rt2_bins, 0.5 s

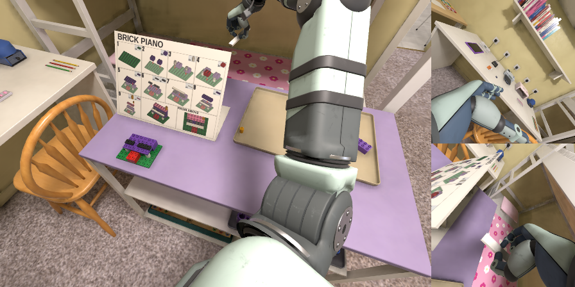R 513 -613 259, -7 -14 -99, 100 -4 -6, 5, tips 15 26 91, 15 49 92, 5 38 54, -8 36 48. L 501 259 257, 78 -62 9, -61 -73 31, 81, tips 13 10 103, 18 -89 104, 3 -89 105, -11 -90 102. Base. Head -47 53. Camera 103 -56 589, 40 -44 -80, -74 -68 0

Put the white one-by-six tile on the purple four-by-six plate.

0 189 182 178 123 110 73 255 128 128 128 128 128 128 128 128 128 128 128 128 128 128 128 128 128 128 0 128 128 128 128 128 128 128 128 128 128 128 128 128 128 128 128 128
